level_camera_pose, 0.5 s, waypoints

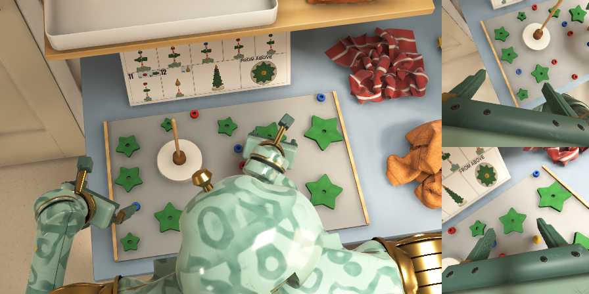R 128 1235 556, 16 76 63, 97 0 -26, 81. L -234 1159 388, 21 87 44, 90 1 -44, 110. Base. Camera 1333, 0 92 40, 100 0 0
R532809389516576563597500474081 L441790347521587544590501456110 B500500500

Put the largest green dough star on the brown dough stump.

R554811400545577546571501429090
